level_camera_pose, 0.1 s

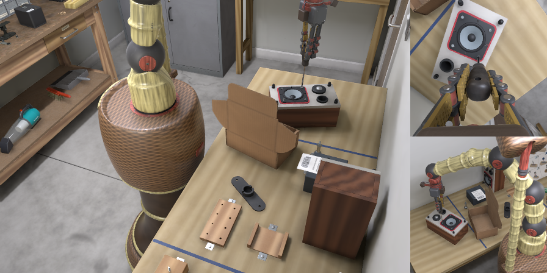R 327 665 1193, -1 100 -1, -40 1 92, 29. Base. Camera 935, -5 66 75, 100 7 0
R582666548499600499460501592029 B500500500

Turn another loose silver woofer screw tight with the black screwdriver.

R581666548499600500428500569021
